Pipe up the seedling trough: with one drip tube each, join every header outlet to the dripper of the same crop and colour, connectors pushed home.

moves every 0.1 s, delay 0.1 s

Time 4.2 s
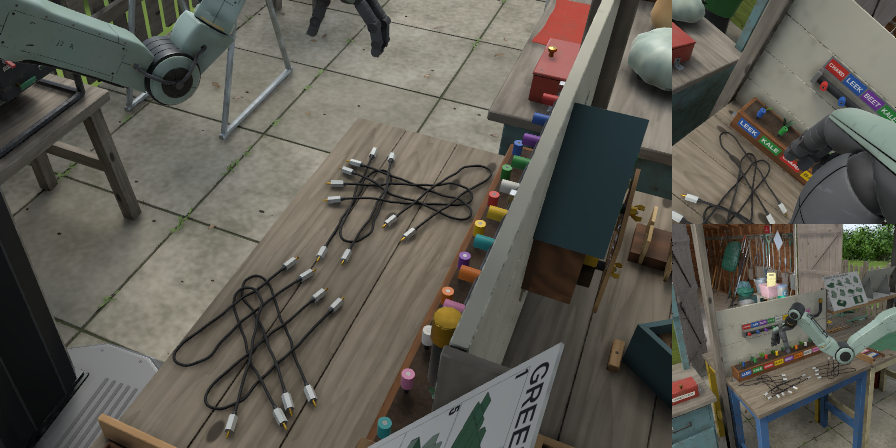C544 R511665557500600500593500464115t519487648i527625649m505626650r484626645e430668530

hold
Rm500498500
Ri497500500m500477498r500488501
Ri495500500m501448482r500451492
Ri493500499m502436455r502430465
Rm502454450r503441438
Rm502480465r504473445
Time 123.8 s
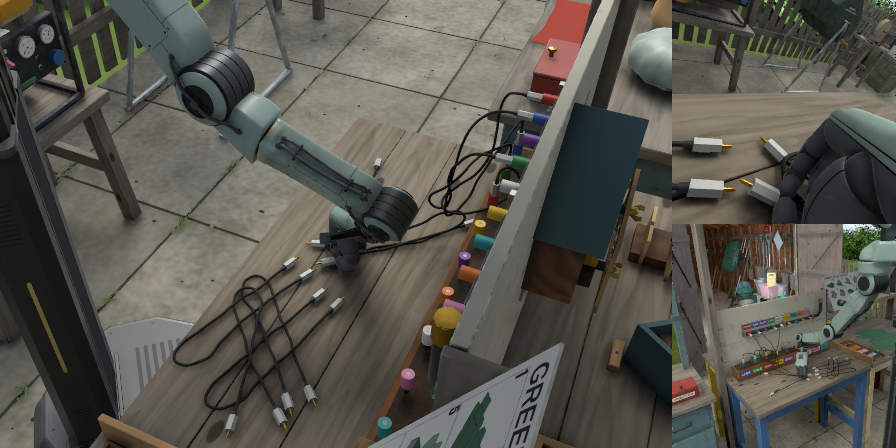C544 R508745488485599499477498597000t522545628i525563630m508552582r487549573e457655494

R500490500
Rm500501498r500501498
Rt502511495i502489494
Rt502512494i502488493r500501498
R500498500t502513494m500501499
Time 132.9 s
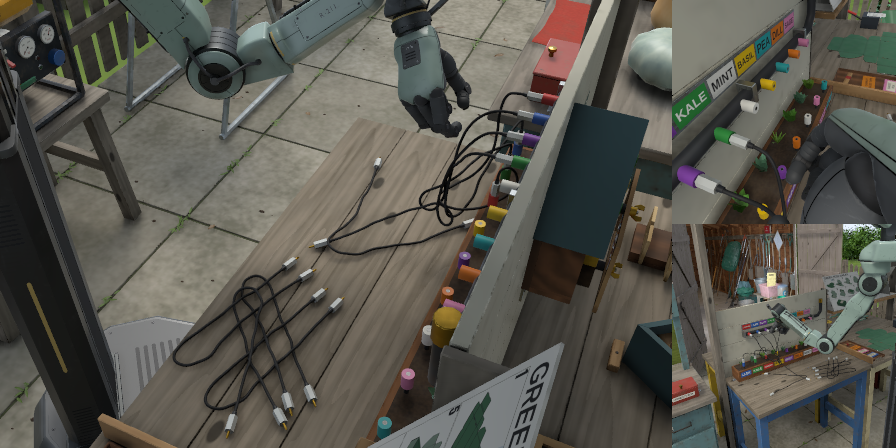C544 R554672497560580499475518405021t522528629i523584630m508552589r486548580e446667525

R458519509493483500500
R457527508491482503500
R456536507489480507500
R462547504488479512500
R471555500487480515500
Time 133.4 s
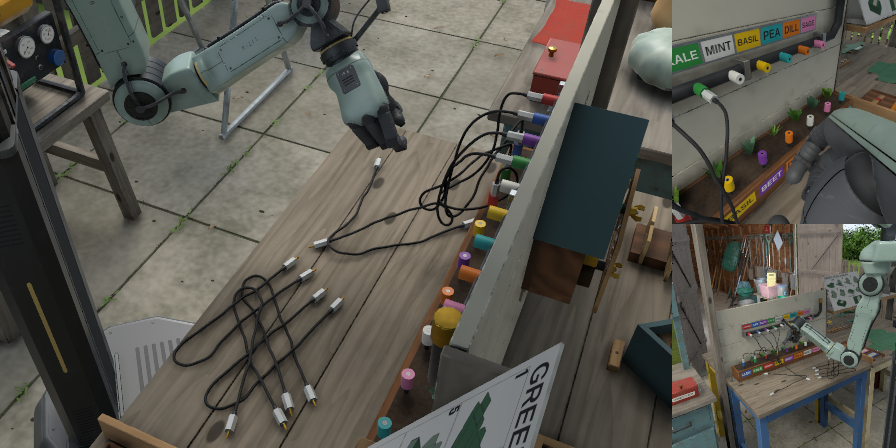C544 R530688502553585506510501400021t522528629i523584630m508552589r486548580e412676523

R482560497488483517500
R494563497490485518500
R506562503494486517500
R515558510497488515500
R523549511499490512500
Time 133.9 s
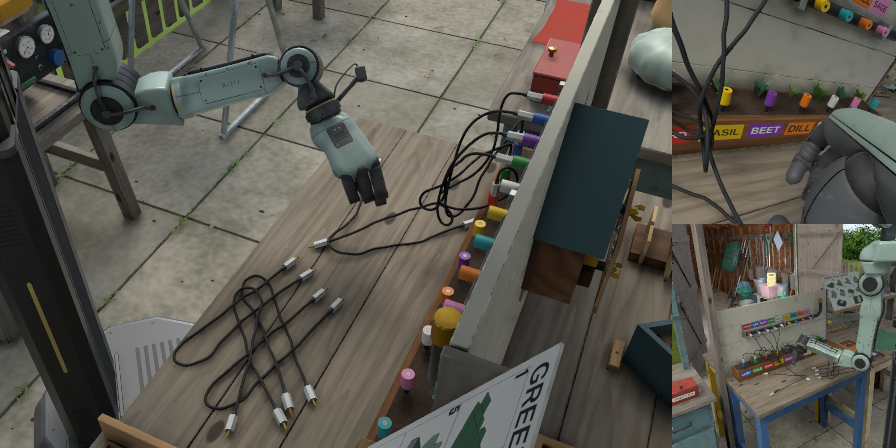C544 R524722502522598502542493409021t522528629i523584630m508552589r486548580e411676523

R531537508500492509500
R532522500500495506500
R528509493
R519501493
R508498496
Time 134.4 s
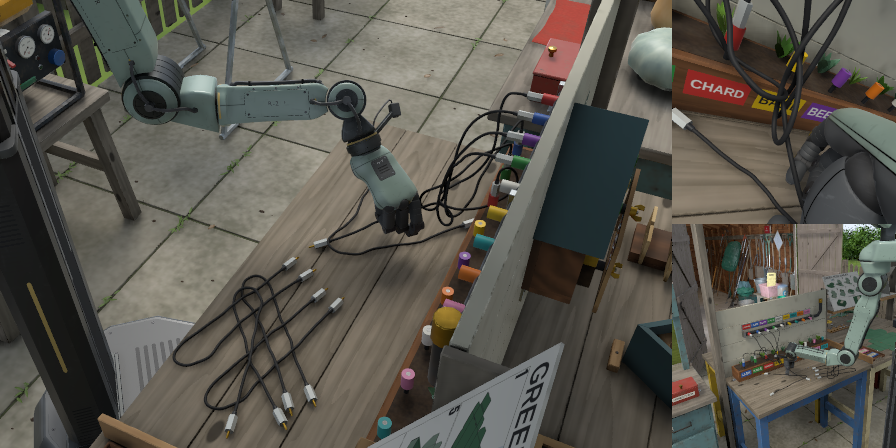C544 R538737503509600503552498414021t522528629i523584630m508552589r486548580e428673523

hold
hold
hold
hold
hold
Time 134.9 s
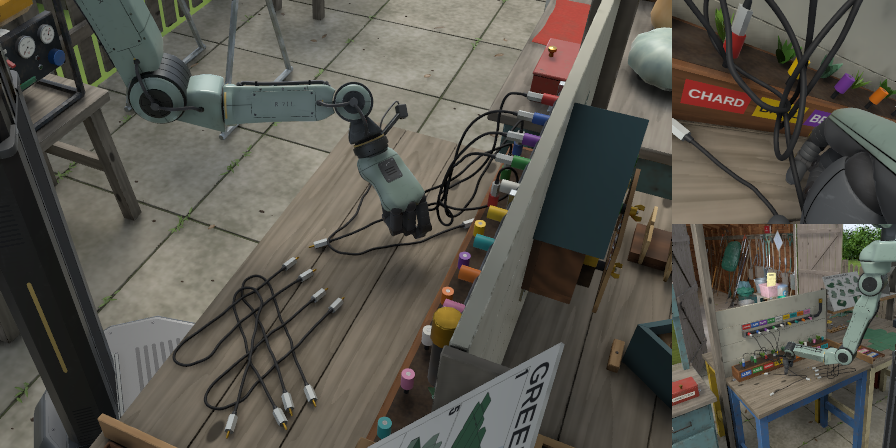C544 R539737502509600503552498414021t522528629i523584630m508552589r486548580e429673523

R500500501
hold
hold
R499499499
R491493496500502500500t500504500i501496500
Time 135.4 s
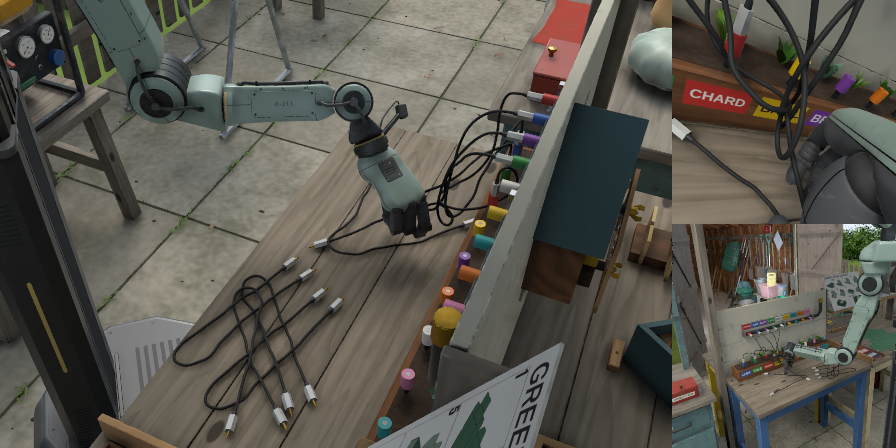C544 R539737502509600503552498414021t522528629i523584630m508552589r486548580e428673523

R481487491500505500500t500505500i501495500
R473488487500508500500
R467494485500510500500i500497500
R467501485500511500500t500501500
R471506486500510501500t500502500
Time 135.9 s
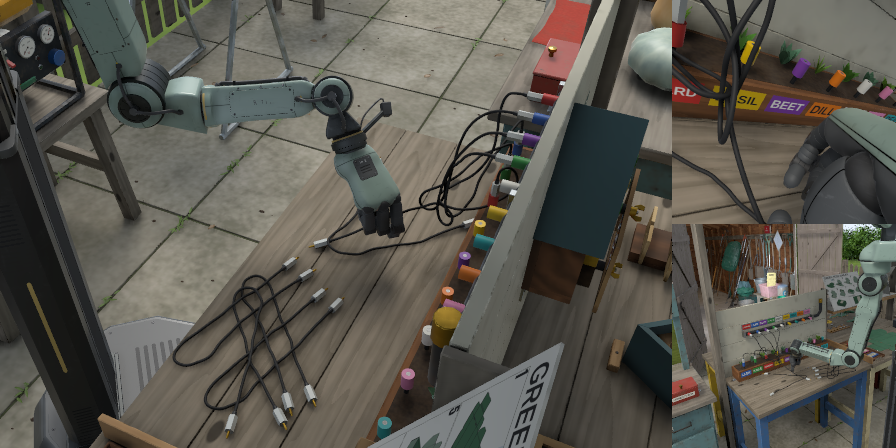C544 R524732495510599502538498407013t523533629i523578630m508552589r486548580e417676522

R479507490500507501500t500502499i501496499m500500499r500500499
R487505494500504501500t499500500i500500501m500500501r501500500
R493503497i500501500m500500501r500500501
Rr500500501
hold
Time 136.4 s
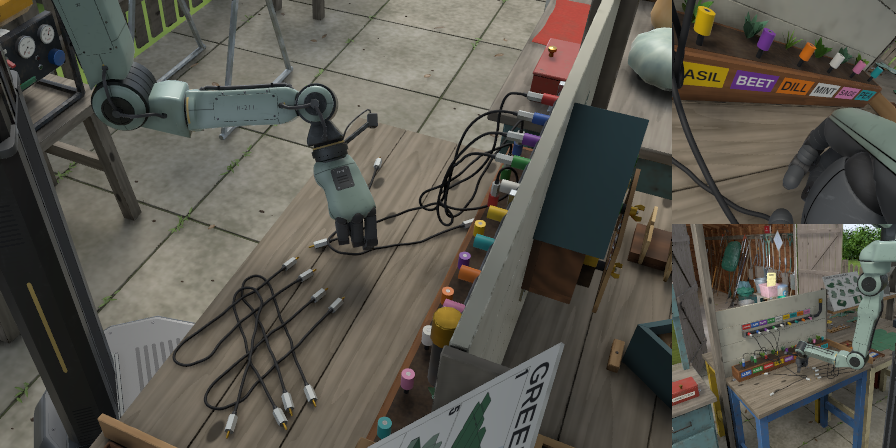C544 R517735492509600501531498405012t522534629i524578630m508552590r487548580e412676522

Rt501500500
R501501500
R500510500
R499519499
R498523499
R499520499
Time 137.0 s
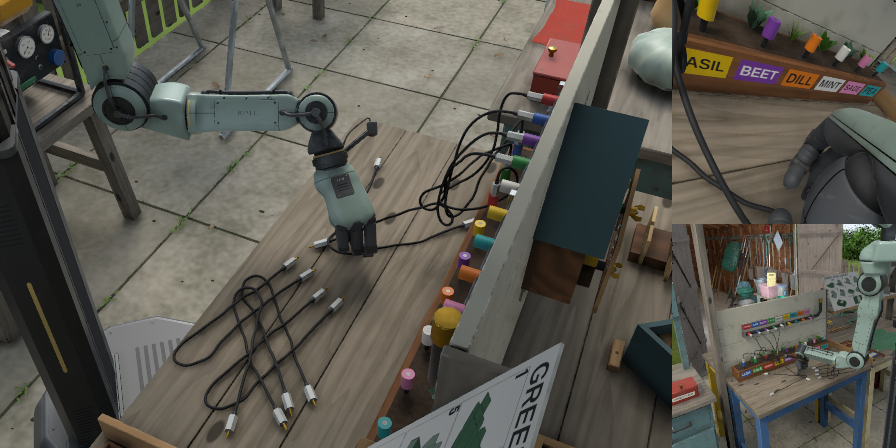C544 R517742492509600501531498405012t523534629i524578630m508552590r487548580e413676522

R499512500
hold
hold
hold
hold
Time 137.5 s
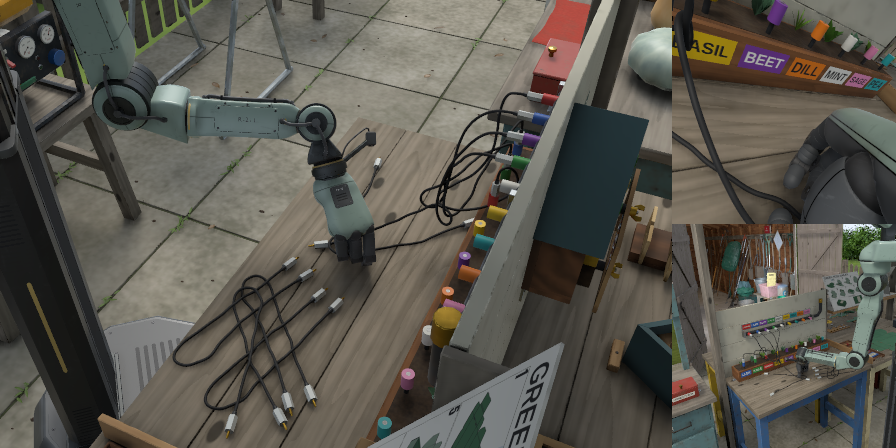C544 R517745492509600501531498405012t523534629i524578630m508552590r487548580e413676522

hold
R500504500t500502500i500498500
R500507500t499505500i500495500
R500506500
Rt500503500i501495500
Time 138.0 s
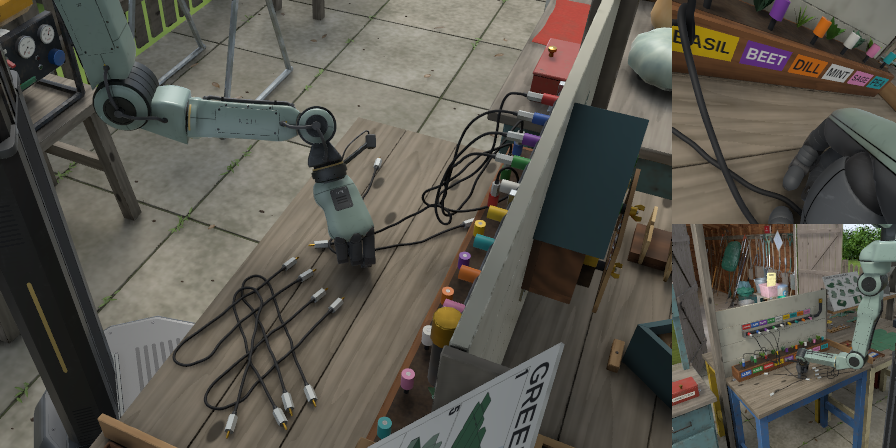C544 R517747492509600501531498405006t522538629i524574630m508552590r487548580e413676522

Ri500495500
Rt500502500i500495500
Rt500502500i501495500
Rt500503500i501495500
Rt500504500i501495500
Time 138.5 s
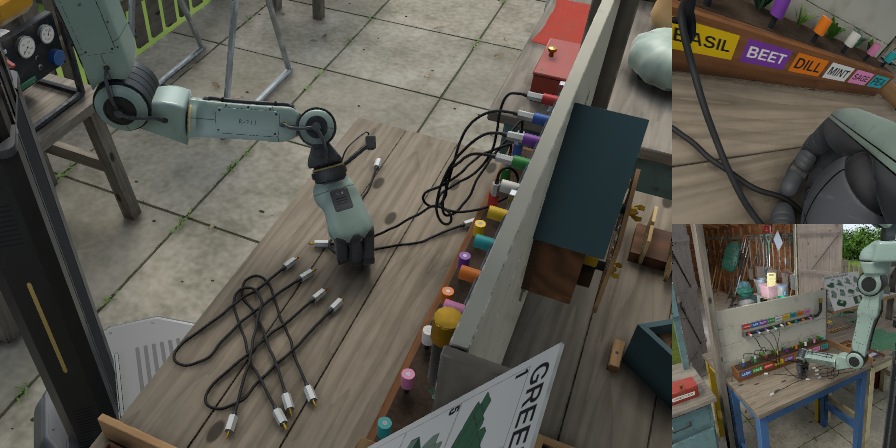C544 R517747492509600501531498405000t522541629i525567631m508552590r487548580e413676522

Rt500504500i500495500
Rt500505500i500495500
Rt500505500i501495499
Rt500505500
Rt501506497i501495497m500500499r500500499
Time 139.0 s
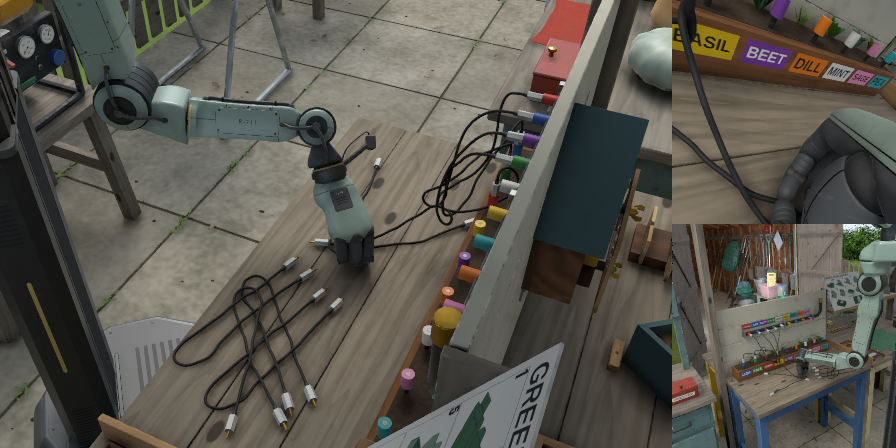C544 R517747492509600501531498405000t522545630i526563632m508552590r487548580e413676522

R500498500t502517490i503484489m500500497r500500497
R499494499t504527482i505475480m500499496r500500496
R494486493t505530479i507473477m500500496r500500496
R486479487m500500496r500500496
R478477480m500500496r500500497
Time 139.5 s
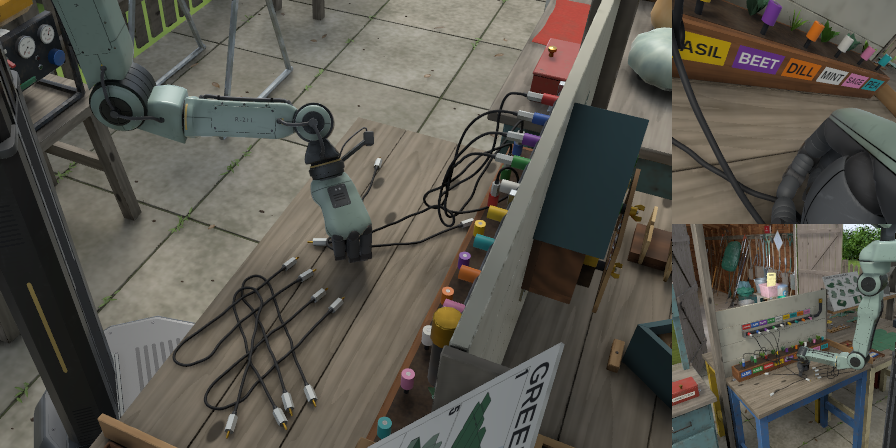C544 R514741489509600501531498405000t523546630i525562631m508552585r487549575e409676522

R472481473i507473477m500500496r500500497
R469488469m500500496r500501497
R468496467t505530478m500500496r500501497
R469504467m500500496r500501497
R470509468m500501497r500501497
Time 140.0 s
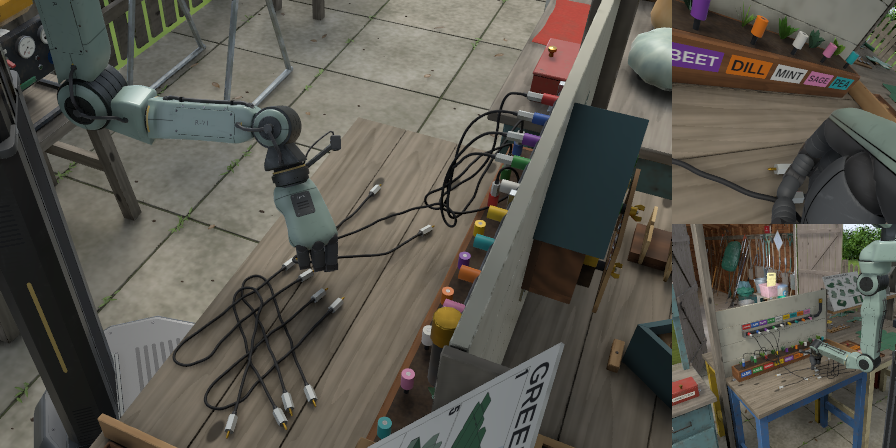C544 R497736472510600502531499405000t523546630i525562631m508552578r487550570e396677524

R474512471499501500500m500501498
R479513475m500502498r500501498
R487511483r500502499
R493507491
R497503497
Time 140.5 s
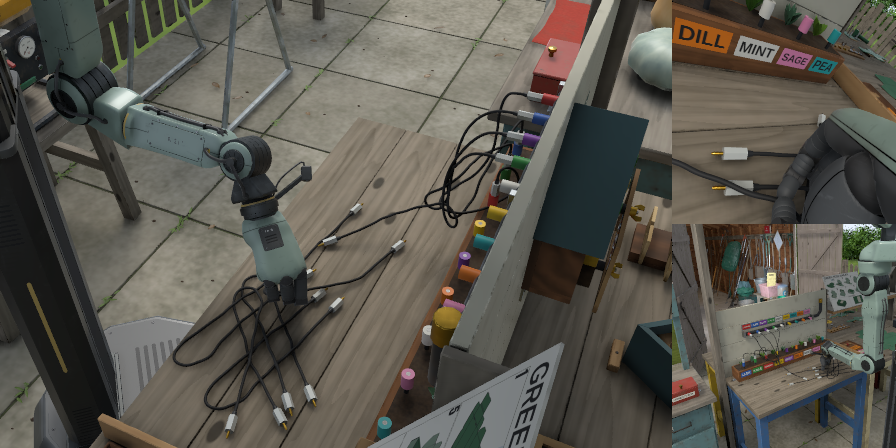C544 R487742460510600501531498405000t523546630i525562631m508554575r487552567e392676527

hold
hold
hold
hold
hold
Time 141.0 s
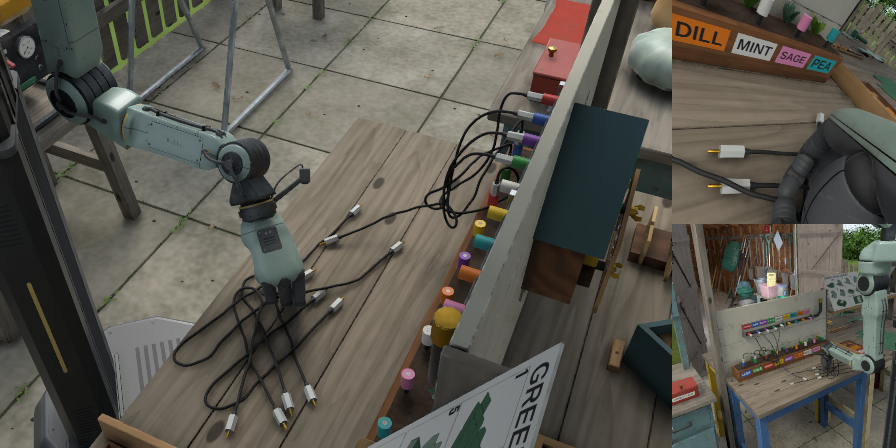C544 R487742460510600501531498405000t523546630i525562631m508554575r487552567e392676527

Rt504523484i505480483m500500502r500499502
Rt501504495i501500494m500498508r500497507
Rt500486499i498518499m500499508r500499508
Rt500482500i497521499m499499510r500497509
Rt500481502i497520502r500499506
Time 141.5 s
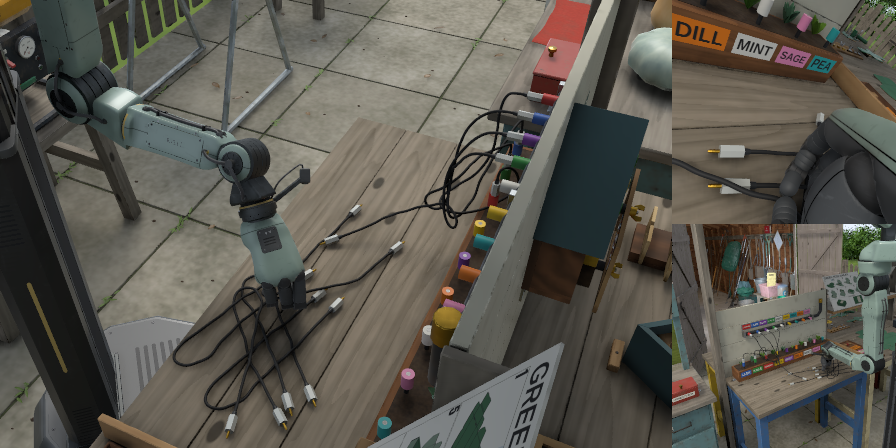C544 R487742460510600501530498405010t523536628i524577630m508553584r487550576e392676527

Rt500492501i499508501m500500505r500499504
Rt500498500
Rt500501500i500499500
R500498500
R500497500
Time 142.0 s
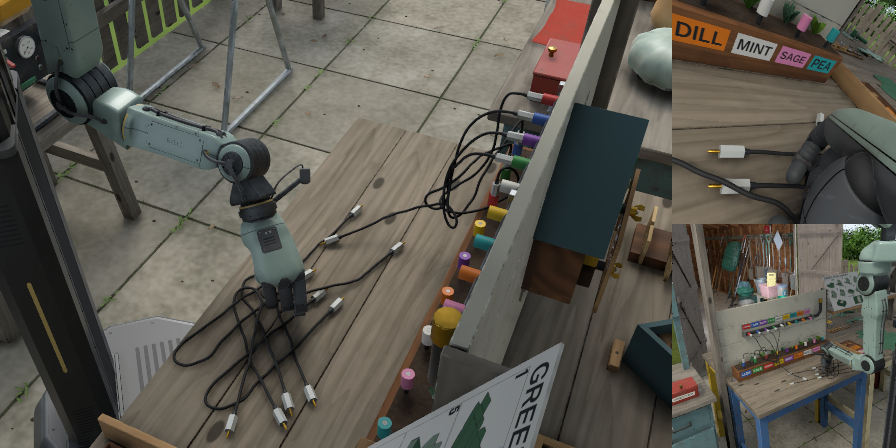C544 R487742460510600501530498405021t522528629i522585630m508553589r487549580e392676527

R500494500
R500489500
R500481500
R502475501500499500500
R516477511502494498500
